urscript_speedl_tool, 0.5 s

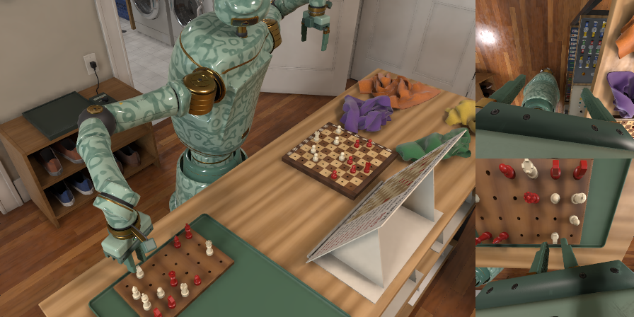R -263 780 564, 0 100 0, -48 0 -88, 24. L 294 683 1559, 0 100 0, 56 -1 -83, 110. Base. Camera 1630, -2 64 77, 100 3 0

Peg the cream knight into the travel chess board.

speedl(in_tool([0.000, 0.000, 0.071, 0.00, 0.00, 0.00]), a=5) # right
rq_move(198) # right
speedl(in_tool([0.000, 0.000, 0.000, 0.00, 0.00, 0.00]), a=5) # left
rq_move(0) # left
set_base([0.000, 0.000, 0.000])
